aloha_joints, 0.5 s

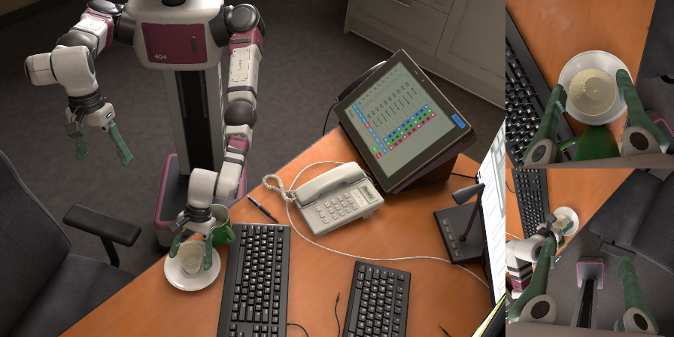R joints 103 18 22 -157 109 -152, 612 -82 371, 23 9 -97, -26 -95 -15, 100. L joints 63 9 31 -160 63 -13, 678 82 62, 47 -17 -87, -34 -94 0, 83. Torso joints 660. Camera 1286 256 1113, -66 -2 -75, -2 100 0
[1.100, 0.156, 0.544, -2.792, 1.097, -0.235, 0.83, 1.790, 0.319, 0.377, -2.741, 1.894, -2.659, 1.00, 0.660]

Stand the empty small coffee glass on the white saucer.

[0.964, 0.209, 1.133, -2.791, 1.540, -0.121, 0.83, 1.791, 0.319, 0.373, -2.742, 1.892, -2.660, 1.00, 0.660]
